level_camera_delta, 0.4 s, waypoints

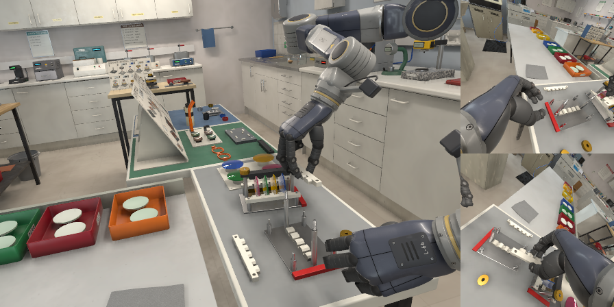R 126 272 600, 0 100 -1, -97 0 -23, 15, tips 15 30 125, 24 59 126, 7 60 125, -10 43 56, -22 42 51. L 146 311 388, -20 65 74, 97 0 26, 18, tips 15 -30 125, 24 -63 125, 6 -63 125, -10 -40 66, -22 -39 60. Base. Camera 1274, -3 35 94, 100 8 0

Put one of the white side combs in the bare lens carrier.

R517544433500502501485t502518494i498489496m500493497r500499500l500500500 L500500499500500500501t500500499i500500500m500500500r500500500l500500500 B500500500
